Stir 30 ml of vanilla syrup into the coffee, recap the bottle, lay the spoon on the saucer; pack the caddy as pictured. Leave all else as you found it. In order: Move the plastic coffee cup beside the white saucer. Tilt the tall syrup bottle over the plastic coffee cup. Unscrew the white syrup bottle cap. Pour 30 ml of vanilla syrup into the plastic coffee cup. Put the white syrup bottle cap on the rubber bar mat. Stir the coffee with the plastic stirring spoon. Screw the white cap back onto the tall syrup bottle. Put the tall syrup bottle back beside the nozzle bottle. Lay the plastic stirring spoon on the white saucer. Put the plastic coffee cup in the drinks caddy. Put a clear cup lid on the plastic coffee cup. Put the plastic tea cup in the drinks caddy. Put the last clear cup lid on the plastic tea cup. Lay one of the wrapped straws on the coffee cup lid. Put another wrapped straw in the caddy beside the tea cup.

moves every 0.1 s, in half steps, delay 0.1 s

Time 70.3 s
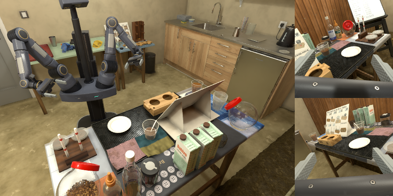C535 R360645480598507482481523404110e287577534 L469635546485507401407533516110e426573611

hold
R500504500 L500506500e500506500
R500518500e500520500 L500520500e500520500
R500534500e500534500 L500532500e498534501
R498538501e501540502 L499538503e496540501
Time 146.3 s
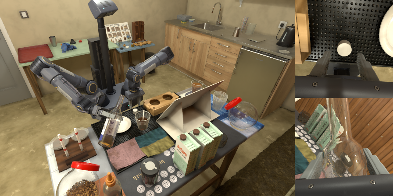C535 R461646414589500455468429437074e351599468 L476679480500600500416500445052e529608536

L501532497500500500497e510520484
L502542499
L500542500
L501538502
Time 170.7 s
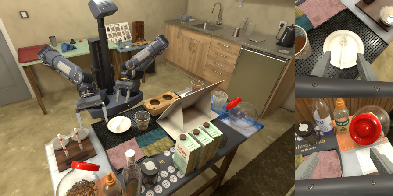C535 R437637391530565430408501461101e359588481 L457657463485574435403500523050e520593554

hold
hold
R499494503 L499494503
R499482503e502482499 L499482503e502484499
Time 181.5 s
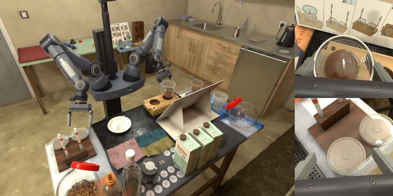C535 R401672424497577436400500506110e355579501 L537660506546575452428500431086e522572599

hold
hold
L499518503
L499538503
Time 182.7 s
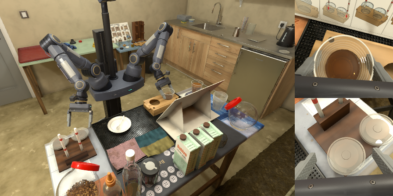C535 R401672424497577436400500506110e355579501 L537675506546575452428500431086e531580590

hold
L499500503500500500500
hold
L501498502
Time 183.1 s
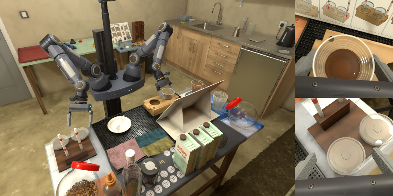C535 R401672424497577436400500506110e355579501 L537676506546574452428500431104e531580590

hold
hold
hold
R497518497
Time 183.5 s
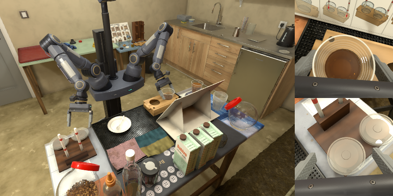C535 R401672424497577436400500506110e355579501 L537676506546574452428500431104e531580590

R495536491500500500497
R494550487
R498550486
R498544488
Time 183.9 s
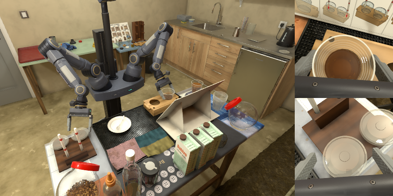C535 R400681421496577436400500506110e353586494 L537676506546574452428500431104e531580590

R499536490
R498520494500500500497
R500506500
hold
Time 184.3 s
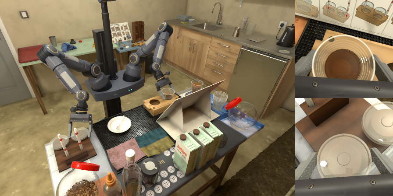C535 R399686419497577436400500506104e353590490 L537675506546574452428500431104e531580590

hold
R499498503500500500493
hold
R501498502498500501493
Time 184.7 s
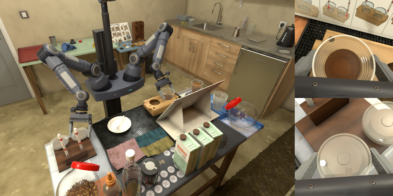C535 R399687419497577436400500506097e352590490 L537676506546574452428500431104e531580590

hold
R501494502500500500493
R499482503500500500504
R498468501
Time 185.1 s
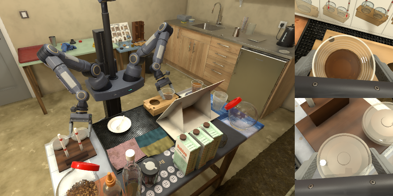C535 R399685419496576436400500506096e353589491 L537676506546574452428500431104e531580590

R501464502
R501466502
R501480502
hold
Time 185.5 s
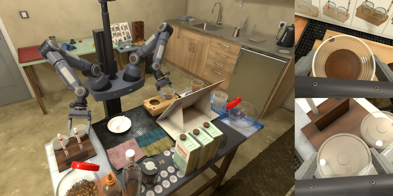C535 R400679419496576436400500505096e354584494 L537675506546574452428500431104e531580590

R498498501
hold
hold
hold
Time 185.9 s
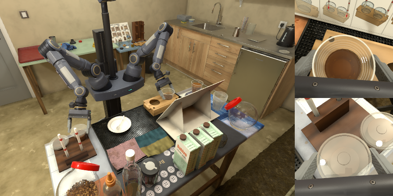C535 R399679419496576436400500505096e354584495 L537676506546574452428500431104e531580590

R519494515500494500500e498502501 L489482512
R545490530500486500500 L478462524
R569486547500478500500 L475438535500498500500
R587484556500474500500 L482422535
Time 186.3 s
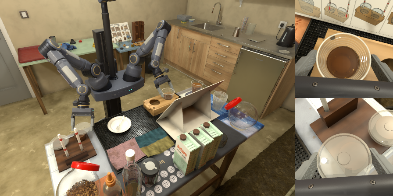C535 R408677424502576436400500496096e355583495 L534668510546574452428500431104e524574596

R602482564500470500500 L497400530500494500500
R605482568502468499500e522496489 L516390524500492500500
R606482569502466499500e522500485 L527386521500492500500
R606482569500466500500e528502483 L531384519500490500500
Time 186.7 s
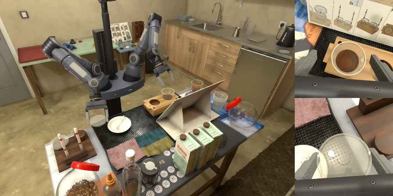C535 R430674438517577438404500473096e360582493 L536646516549574454432500427104e506564611

R606482569499468498500e533504479 L536386522500488500500
R608480571499468498500e538508475 L546390527500486500503
R607480573500466500500e543510472 L560400538500482500500
R606480571500466500500e547512470 L573416546500476500504
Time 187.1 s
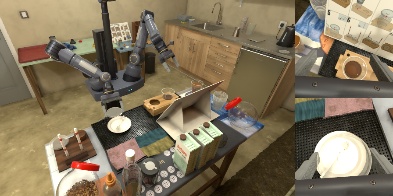C535 R453670453531577444413500451096e369584488 L546623521553574459440500420107e494562619

R606480569502468499500e556514470 L588434554500472500500
R604482570502468499500e560516471 L598456559500470500500
R604482572499466498500e565518473 L605480561500468500500
R602480571499468498500e568518476 L603504562500466500500
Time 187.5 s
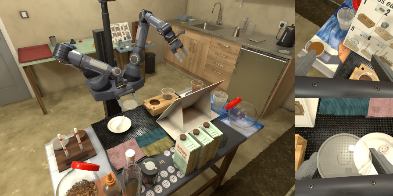C535 R476666468544577453428500431096e382587482 L567612533561574472459499409108e494562618

R602480571500468500500e573520479 L594536558501470497500
R605480574500466500500e579522484 L584564553501474497500
R603482573499466498500e578524488 L563588541499480498500
R603480574501468497500e582526493 L548606531500484500500
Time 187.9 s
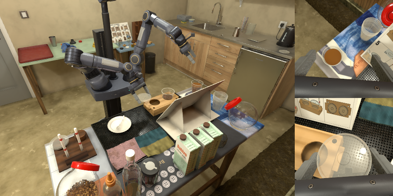C535 R499662483554577465446500416096e398591478 L585625544565574485477500403108e502564615

R603480573501468497500e583526497 L535612525500486500500
R600480571500468500500e583528503 L529610520499490498500
R600480571500466500500 L526606517499492498500
R598482572499466498500 L523598514500494500500
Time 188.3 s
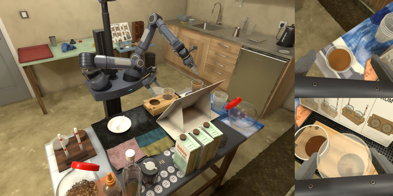C535 R521659499560577480468500405096e416597479 L593649548566574490485500401108e514569611

R587494563499472498500 L516572505
R568508550499478498500 L511546501e537522490
R538524528501486497500 L504522499
R509534510
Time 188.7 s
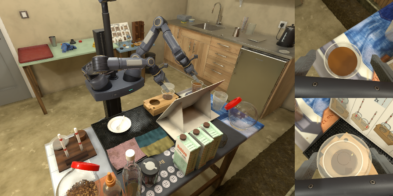C535 R537660509563577490485500401096e430603481 L596661549566574491487500401108e522573608

R496524501
L498496501
hold
hold
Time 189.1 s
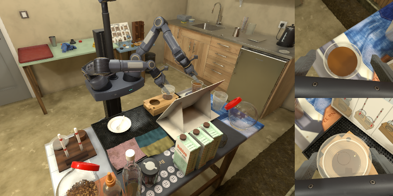C535 R537664509564577491485500401096e430604481 L596661549566574491487500401108e522573608

hold
R498498501
R497498499 L496496501
L494496500
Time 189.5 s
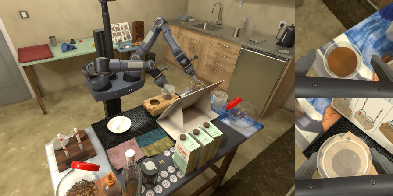C535 R537664509564577491485500401096e430605481 L596661549566574491487500401108e522573608

hold
hold
L498498501
hold
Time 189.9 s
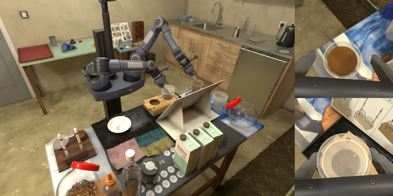C535 R537664509564577491485500401096e430605481 L596661549566574491487500401108e522573608

R496506501
R496518501
R496524501
R496522501
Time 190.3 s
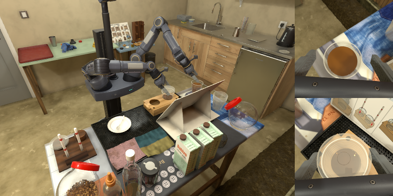C535 R537667509564577491485500401096e430606481 L596661549566574491487500401108e522573608

R496518501
R498512501
R498510501
R498514501e505514496
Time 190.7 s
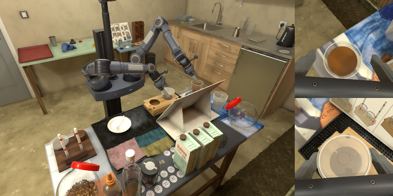C535 R537669509564576490485500401096e431606480 L596661549566574491487500401108e522573608

R497518499e505516494
R496522499501500502500e505514496
R496524499
hold
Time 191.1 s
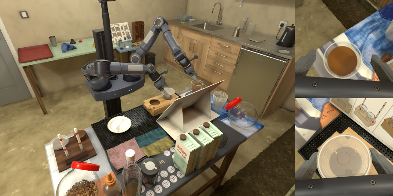C535 R537670509565575490485500401096e431607480 L596661549566574491487500401108e522573608

R496516501
R496506501
R496500501501502504512
hold
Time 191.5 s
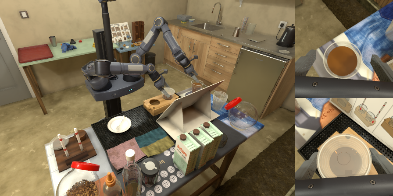C535 R537670509564576490485500401096e431607480 L596661549566574491487500401108e522573608

hold
hold
hold
hold
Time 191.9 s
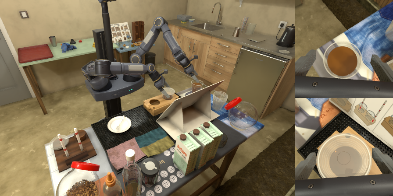C535 R536670509563577490484500401108e431607480 L596661549566574491487500401108e522573608

hold
hold
R484478501 L502514499
R469458501 L506530500
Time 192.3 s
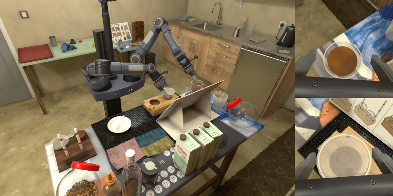C535 R536668509563577490484500401108e430606480 L596662549566574491487500401108e522573608

R448444495500504500500 L510542499
R430446484500508500500 L512546498500498500497
R413464463500518500500 L512548498
R399488440500526500500e410466488 L512546498
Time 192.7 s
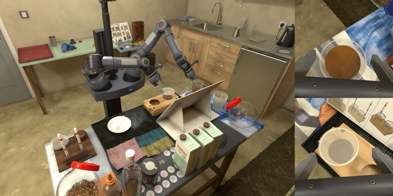C535 R522658505563576485477500403108e416596479 L599672548566575492487500401108e529578605

R394502429500530500500e407472490 L510540499
R392504425500532500500e405472498 L508530500499500498497
R391504425501532502500e404470507 L504516501
R389504426501532502500e404470516 L501504502500500500497
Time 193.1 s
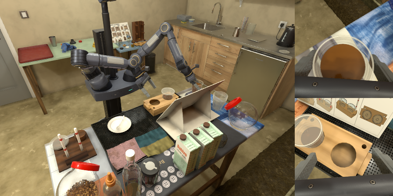C535 R499659490558576472456500410108e396590479 L602679548567574492487500401102e534582603

R391504427500530500500e409470524
R390506424500532500500e409470531 L496498501500500500497
R393506427500532500500e418472539
R394504429500530500500e425474547 L498498501500500500497
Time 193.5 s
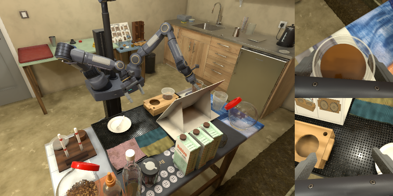C535 R476660474550576459437500423108e376583486 L601679548566574492487500401096e534582603

R389504428500532500500e429472554
R392504429501532502500e440472557 L498496501500500500497
R389504428501532502500e450474560
R392504429498530501500e459476557 L498498501499500498497
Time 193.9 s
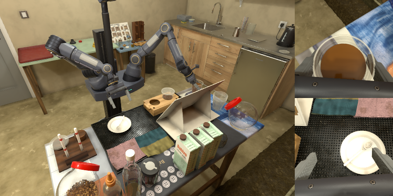C535 R453661459539577449421501439108e362577498 L601679548566575492487500401090e534582603

R390504430498532501500e471476553
R389504428500532500500e480480548 L498498501500500500497
R390504430500532500500e485486538
R392504431500530500500e488492527
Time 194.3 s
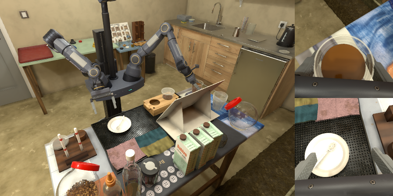C535 R429662443526577441409500459108e357573509 L601679548566574492487500401087e534582603

R392502431500530500500e489496518
R390502430499532503500e488502508
R388504430499532503500e485508500
R391504434500532500500e483512493
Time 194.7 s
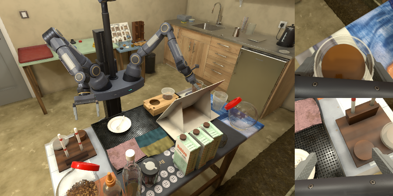C535 R406663428512577437402500481108e355573511 L601679548566574492487500401087e534582603

R391502434500532500500e479516488
R393504433498530501500 L498496501
R400514437498526501500 L498482501
R416522445500524500500 L501466502
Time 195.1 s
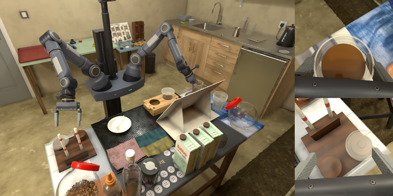C535 R384665414498577436400500503108e350578508 L601678548566574492487500401087e533582603

R448530462500516500500 L501460502
R483534480 L498466501
R498522492 L498478501
hold
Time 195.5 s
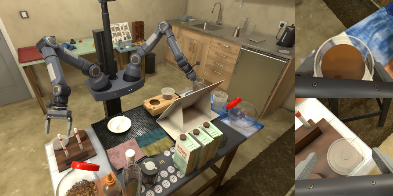C535 R377671408494577436400500510108e348583502 L601672548566574492487500401087e530579604

R501500502
hold
hold
hold
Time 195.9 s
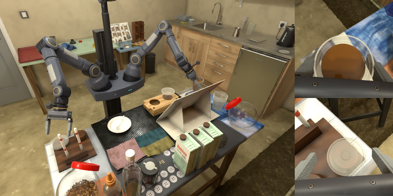C535 R377672408494577436400500510108e348583502 L601672548566574492487500401087e530579604

hold
L499498503
L501498504
hold
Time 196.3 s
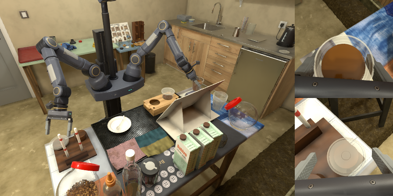C535 R377672408494577436400500510108e348583502 L601672548566574492487500401087e530579605

hold
hold
L490480495500502500500
L480458490500504500500
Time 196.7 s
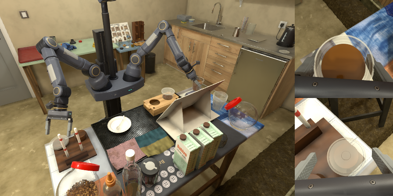C535 R377672408494577436400500510108e348583502 L601671548566574491487500401087e529578605

L469436482500504500500
L464424480500506500500
L461412475500508500500
L456408472500508500500
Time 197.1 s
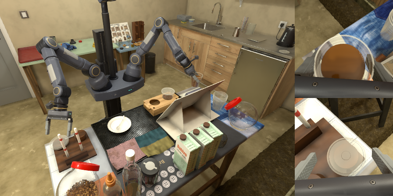C535 R377672408494577436400500510108e348583502 L594656543566574489483500402087e520572607

L447410466499508498500
L440420462497510499500
L432432458498512501500
L427440454500512500500
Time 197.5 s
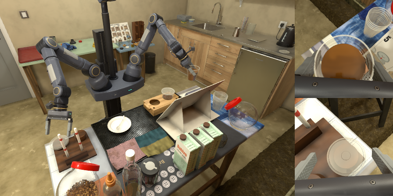C535 R377672408494577436400500510108e348583502 L581639535565574483475500403087e511567610

L421450449500512500500
L418458446500514500500
L416468445500514500500
L414474445500514500500
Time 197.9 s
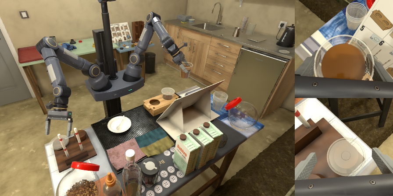C535 R377672408494577436400500510108e348583502 L564630524563574477466500406087e508565610

L411480444500516500500e515504483
L411486444500516500500
L411496444500514500500
L410502442498514501500
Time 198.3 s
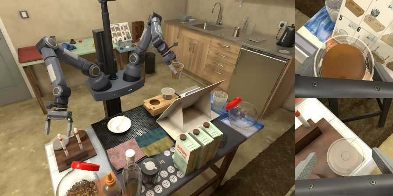C535 R377672408494577436400500510108e347583502 L545627511560574471456500410087e511566605

L411516444498516501500
L417528449500516500500
L425548454500512500500
L432564458500510500500
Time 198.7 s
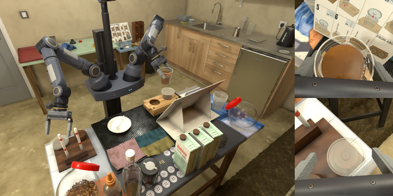C535 R377672408494577436400500510108e348583502 L527634499557574464447500415087e516569592

L441576466500510500500
L449580470500510500500e521532428
L459578477499508503500
L469568482499506503500
